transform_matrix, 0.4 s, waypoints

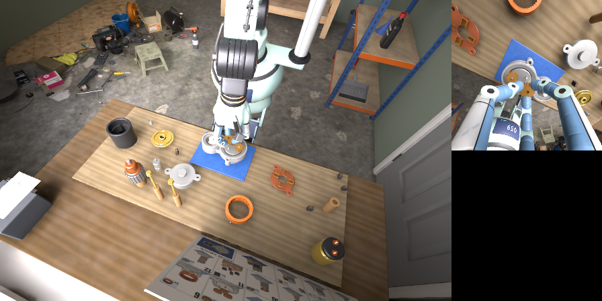R 407 95 939, 0 0 -100, 1 -100 0, 18, tips 0 -15 146, 14 8 146, -17 10 147. Base. Camera 782 206 1438, -54 -17 -82, -36 93 4
matrix: 1.000 0.011 0.002 0.407 0.011 -1.000 -0.004 0.095 0.002 0.004 -1.000 0.939; gripper: 0.018; thumb: 0.000 -0.015 0.146; index: 0.014 0.008 0.146; middle: -0.017 0.010 0.147
base: 0.000 0.000 0.000

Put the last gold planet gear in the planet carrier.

matrix: 1.000 0.009 0.000 0.407 0.009 -1.000 -0.003 0.096 0.000 0.003 -1.000 0.935; gripper: 0.003; thumb: 0.000 -0.008 0.144; index: 0.004 0.004 0.141; middle: -0.005 0.004 0.141
